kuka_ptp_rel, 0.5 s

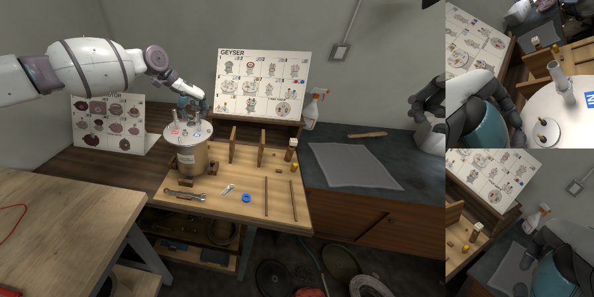R joints 143 80 -94 119 -94 73 -151, 637 -385 371, 0 1 -100, 98 19 0, 11, tips 24 36 133, 26 80 136, 9 54 93. L joints 128 52 -101 86 117 -55 -37, 820 245 224, 1 0 -100, -46 89 0, 2, tips 25 -40 133, 27 -69 135, 9 -55 78. Torso joints 419. Base. Head 11 40. Camera 226 16 581, 76 14 -64, 19 -98 0

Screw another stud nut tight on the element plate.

R: PTP_REL {A1 -0.04, A2 -0.02, A3 -0.03, A4 -0.08, A5 0.00, A6 -0.04, A7 -0.05}
R: GRIP(11.2)
L: PTP_REL {A1 -3.23, A2 -3.58, A3 4.16, A4 -7.49, A5 7.83, A6 -11.21, A7 -20.74}
L: GRIP(0.0)
L: SET_thumb({thumb_x 0.8, thumb_y -8.2, thumb_z -3.5})
L: SET_index({index_x 1.9, index_y 6.9, index_z -4.4})
